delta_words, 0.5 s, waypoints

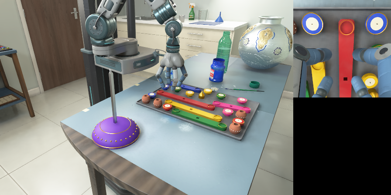R 117 379 906, 0 100 0, 99 0 14, 56, tips 0 -38 158, 38 0 158, 0 38 158, -38 0 158. Base. Camera 458, 0 45 89, 100 1 0

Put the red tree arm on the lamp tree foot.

R left 1 down 33 away 9 open 1t500500500i500500500m500500500r500500500
